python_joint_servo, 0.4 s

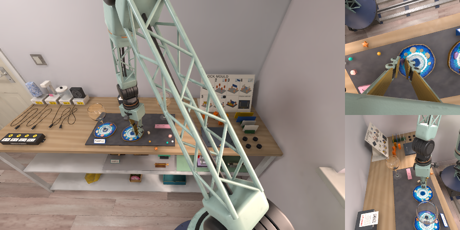R joints -7 44 114 0 21 57, 723 84 47, 0 0 -100, 77 64 0, 18. Torso joints 147. Base. Camera 55 172 783, 66 -34 -67, -46 -89 0
arm.servo_j([-0.121, 0.776, 1.995, -0.004, 0.374, 1.003])
arm.gripper.move(0.018)
torso.move(0.147)
base.move(0.000, 0.000, 0.000)

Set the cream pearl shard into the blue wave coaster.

arm.servo_j([-0.091, 0.752, 2.001, -0.004, 0.391, 1.160])
arm.gripper.move(0.036)
